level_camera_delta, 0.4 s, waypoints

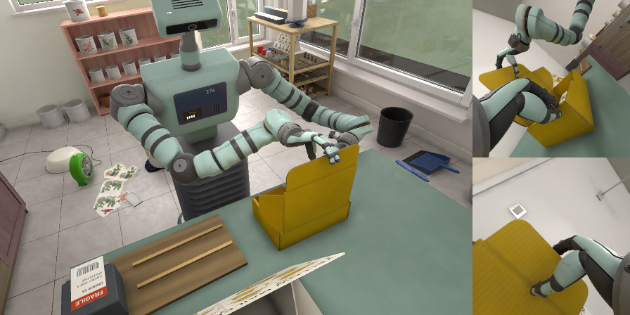R 171 424 505, 35 53 -77, 22 -85 -48, 68, tips 13 -1 104, 18 80 106, 3 79 105. L 225 607 686, -41 81 -41, 58 58 57, 5, tips 12 -31 105, 17 -48 106, 3 -48 105. Base. Camera 1467, -5 60 80, 100 9 0

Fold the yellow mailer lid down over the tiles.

R499516501499500499501t500500500i500499500m500500500 L499505499501500499499t500500499i500501500m500499502 B500500500
